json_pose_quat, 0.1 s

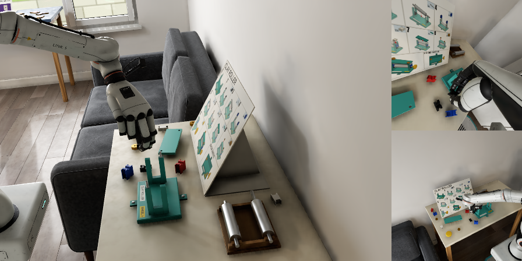R 513 142 118, 0 0 -100, 46 -89 0, 13, tips 22 49 176, 34 84 177, 9 84 177, -14 61 79, -31 60 72. Base. Camera 596 -1030 730, 6 89 -45, 99 -11 -8
{"arm": {"position": [0.513, 0.142, 0.118], "rotation": [0.002, 0.971, 0.237, 0.001], "gripper": 0.013, "thumb": [0.022, 0.049, 0.176], "index": [0.034, 0.084, 0.177], "middle": [0.009, 0.084, 0.177], "ring": [-0.014, 0.061, 0.079], "little": [-0.031, 0.060, 0.072]}, "base": [0.000, 0.000, 0.000]}

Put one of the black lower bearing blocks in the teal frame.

{"arm": {"position": [0.523, 0.116, 0.130], "rotation": [0.006, 0.988, 0.156, -0.002], "gripper": 0.000, "thumb": [0.022, 0.061, 0.172], "index": [0.033, 0.079, 0.176], "middle": [0.009, 0.079, 0.176], "ring": [-0.014, 0.062, 0.079]}}
